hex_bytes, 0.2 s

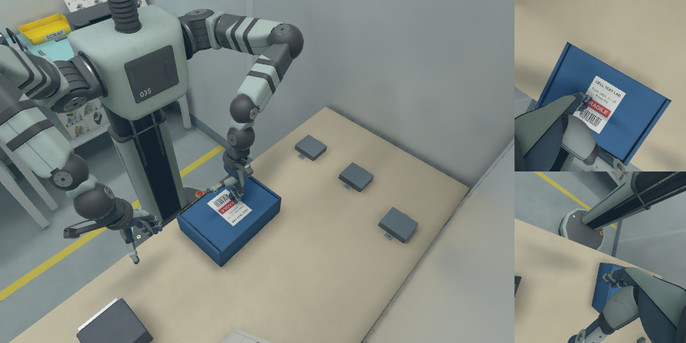R -253 726 382, 32 85 -43, 3 44 90, 81, tips 13 -16 100, 18 92 103, 3 95 102, -11 96 99. L -90 773 551, -64 58 -51, -45 -82 -36, 81, tips 13 31 89, 17 -110 90, -3 -110 92, -12 -111 88. Base. Camera 1710, 1 76 65, 100 -2 0

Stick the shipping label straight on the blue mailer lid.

8067F480080080080001080080080080080080080080080080080080093A7E97DF8008008000008008008008008008008237FC7F5800800800800800800
